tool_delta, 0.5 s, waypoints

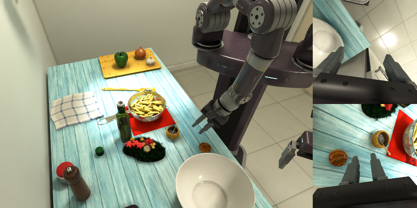R 179 672 563, -52 86 2, -70 -43 58, 28. L 405 527 293, 0 100 0, 92 0 -40, 94. Camera 757, 0 69 72, 100 -1 0

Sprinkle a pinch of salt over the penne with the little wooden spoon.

R489558539482491436500 L500500500500500500500
